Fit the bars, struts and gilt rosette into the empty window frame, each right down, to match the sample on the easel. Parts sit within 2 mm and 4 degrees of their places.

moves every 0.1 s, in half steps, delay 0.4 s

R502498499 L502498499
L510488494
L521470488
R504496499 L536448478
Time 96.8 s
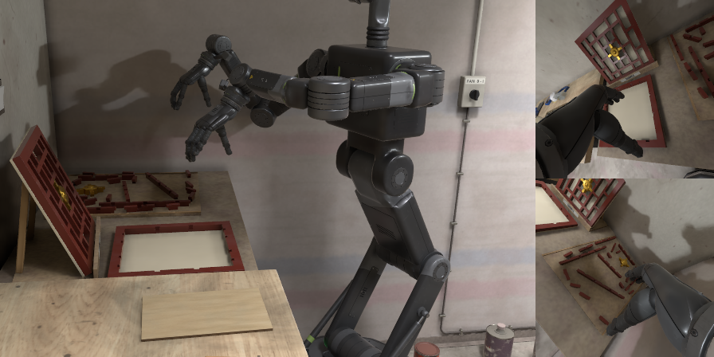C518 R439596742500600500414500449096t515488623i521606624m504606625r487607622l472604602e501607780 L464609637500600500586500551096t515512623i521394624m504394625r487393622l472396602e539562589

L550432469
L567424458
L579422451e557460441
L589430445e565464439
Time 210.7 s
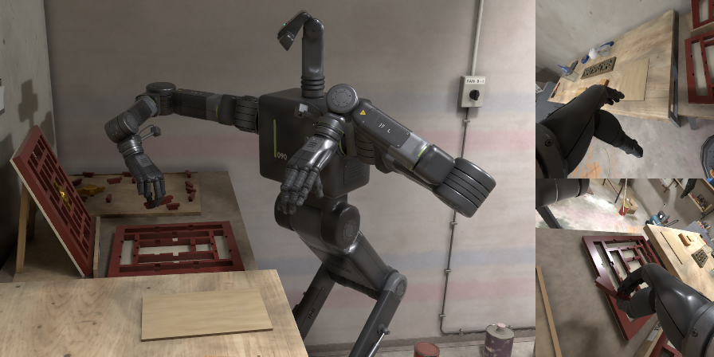C518 R425645632500600505578503437007t515535624i524558625m506557625r490542556l478542551e415586717 L522609546500600500569500572096t515512623i521394624m504394625r487393622l472396602e602596532

R526520397500438500500e520512339
R523526411500446502500e531514359
R516532439500462502500
R509536468500478502500
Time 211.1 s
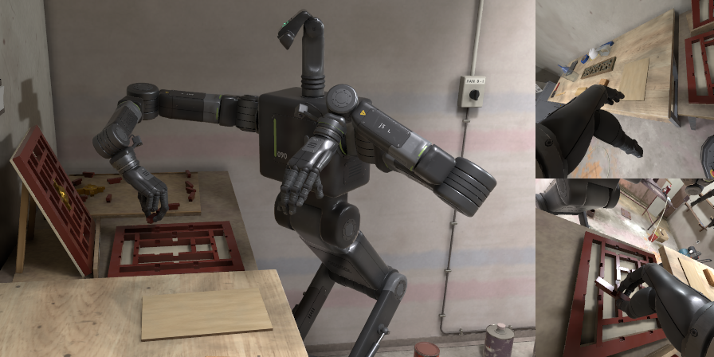C518 R429646610497600506597504478007t515535624i524558625m506557625r490542556l478542551e409584684 L522609546500600500569500572096t515512623i521394624m504394625r487393622l472396602e603596532

R504528492500492500500
hold
R500500502498500500500
hold
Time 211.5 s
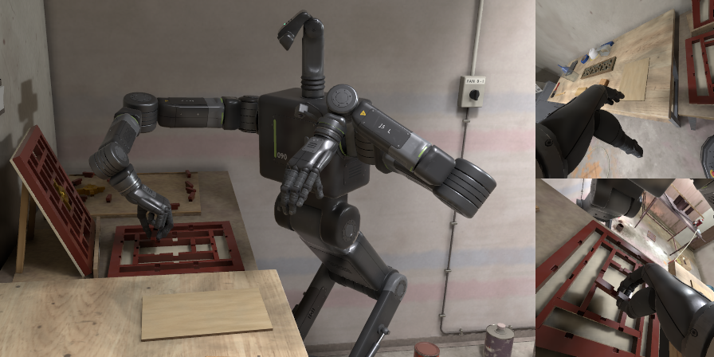C518 R434651592495600505599504515007t515535624i524558625m506557625r490542556l478542551e414587656 L522609545500600500569500572096t515512623i521394624m504394625r487393622l472396602e603596532

hold
hold
hold
R500498506
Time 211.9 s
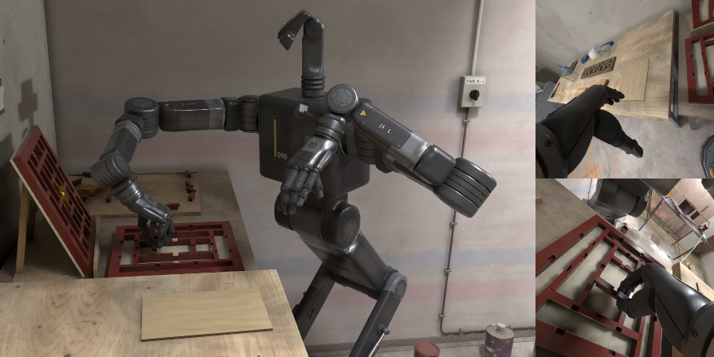C518 R434655590495600505598504518007t515535624i524558625m506557625r490542556l478542551e415589654 L522609546500600500569500572096t515512623i521394624m504394625r487393622l472396602e603596532

hold
R500496506
hold
hold
hold
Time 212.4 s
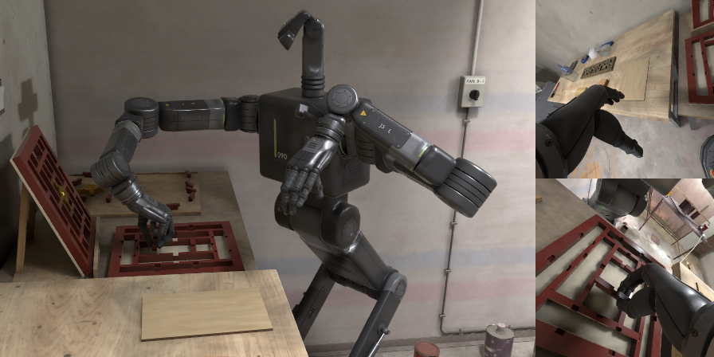C518 R434655591495600505598504518007t515535624i524558625m506557625r490542556l478542551e415589654 L522610546500600500569500572096t515512623i521394624m504394625r487393622l472396602e603596532

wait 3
R500508504502494500500
R500514506502488500500
R500516504
R500508502500496502500
R500506500t500512497i498493498m500494498r500501499
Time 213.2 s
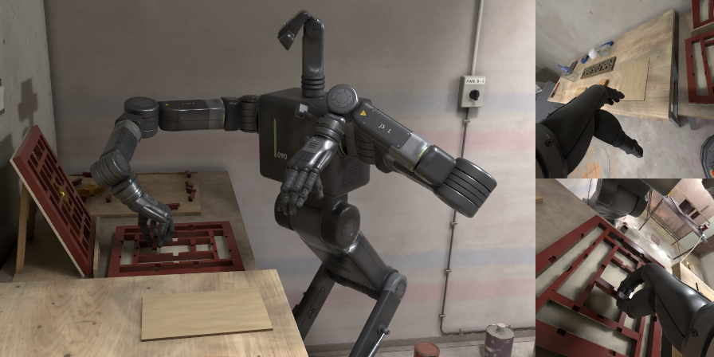C518 R434655591495600505598504518007t515535624i524558625m506557625r490542556l478542551e414589654 L522609546500600500569500572096t515512623i521394624m504394625r487393622l472396602e603596532

R502504498496500500500
R500506500492500498500
R500506504490500498500
R502506508
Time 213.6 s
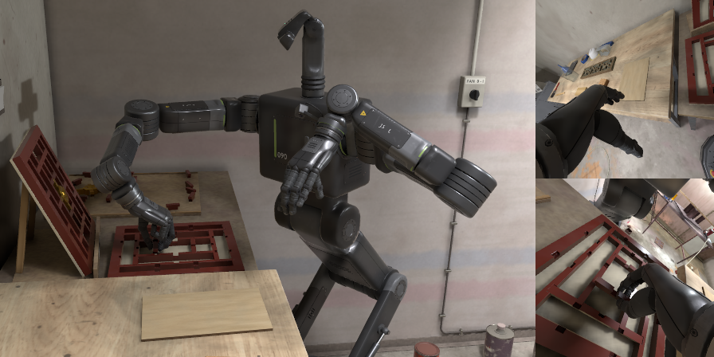C518 R434658591494600506597504524007t515535624i524558625m506557625r490542556l478542551e415591653 L522610546500600500569500572096t515512623i521394624m504394625r487393622l472396602e603596532

R506504506498500498500
R508504506500500496500
R506506504502502492500
R500506502502502488500
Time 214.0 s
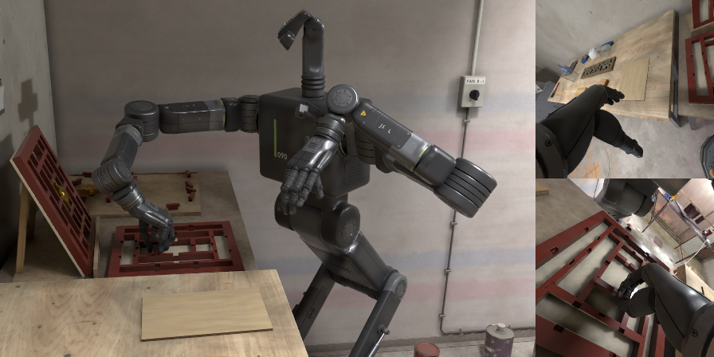C518 R434659591494600502597505523007t515535625i523558625m507557626r490543556l478542551e415592654 L522610546500600500569500572096t515512623i521394624m504394625r487393622l472396602e603596532

R494506500502502486500
R494506500500500490500
R496506502
R498506502
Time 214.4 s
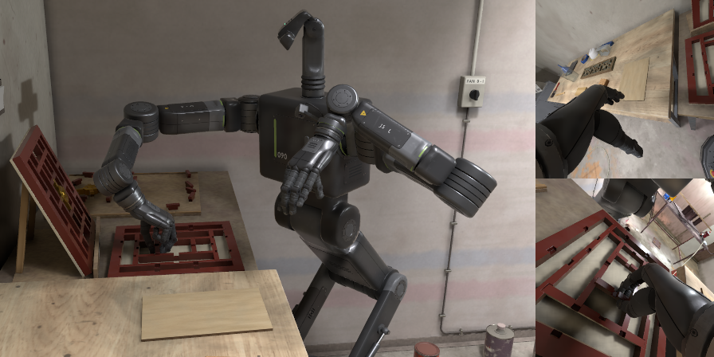C518 R435660591497600501597503523007t514535625i523557625m507557626r490543556l478542551e414593655 L522610546500600500569500572096t515512623i521394624m504394625r487393622l472396602e603596532

hold
hold
hold
hold
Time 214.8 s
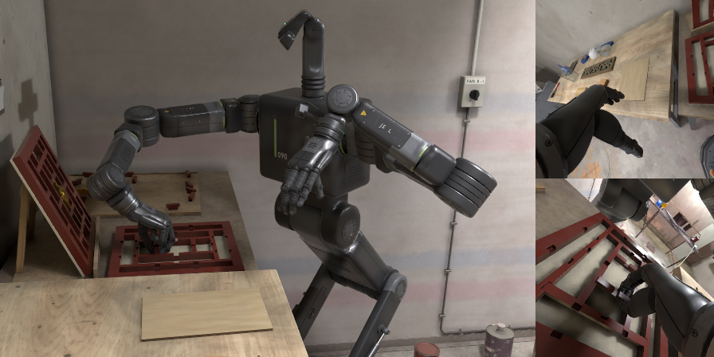C518 R435661591504600502597496522007t515535625i523558625m507558626r490543556l478542551e415595654 L522609546500600500569500572096t515512623i521394624m504394625r487393622l472396602e603596532

hold
R504498502491498522500e492470514
R508492504481496543500
R508490504481494541500
R504492502489494522500
R500498502492496508500
R498500502492498502500
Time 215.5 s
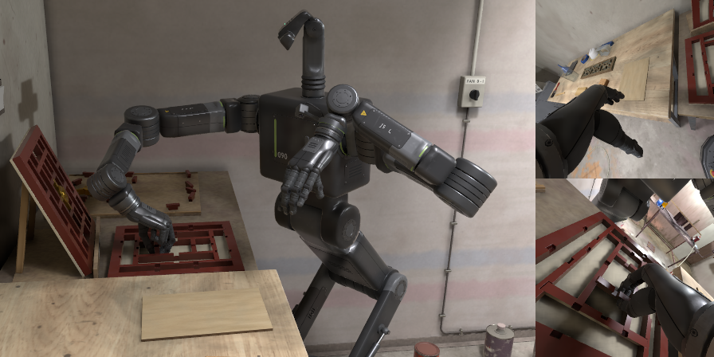C518 R435661591500600500597500523007t515535625i523558625m507557626r490543556l478542551e414594655 L522610546500600500569500572096t515512623i521394624m504394625r487393622l472396602e603596532

R502500502492506500500
R502502502496510498500
R500504502498506492500
R498506502499498484500t501513495i500495498
